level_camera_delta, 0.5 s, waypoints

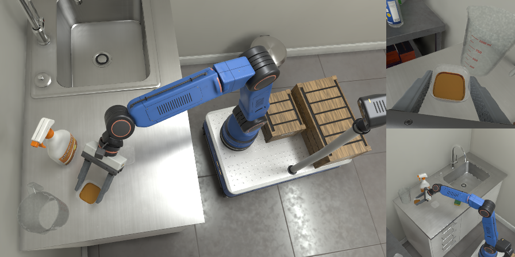R -247 1051 150, -38 61 -70, -88 0 48, 70. Camera 2037, 9 93 35, 100 -9 0

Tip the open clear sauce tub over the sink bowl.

R500497501500499500497
